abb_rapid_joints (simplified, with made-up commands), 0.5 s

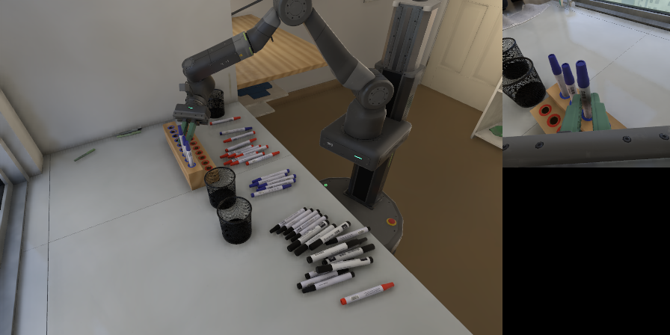R joints 38 52 58 66 61 -97, 695 -299 942, 75 43 -50, 50 -87 -1, 12. Torso joints 398. Base. Camera 1084 435 1503, -51 -56 -65, -71 70 -4
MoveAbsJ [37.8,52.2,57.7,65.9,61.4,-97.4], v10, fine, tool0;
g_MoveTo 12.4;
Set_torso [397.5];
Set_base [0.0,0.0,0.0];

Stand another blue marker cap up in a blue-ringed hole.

MoveAbsJ [37.8,53.3,58.0,66.6,61.0,-98.8], v30, fine, tool0;
g_MoveTo 0.4;
Set_base [-0.1,0.0,0.0];
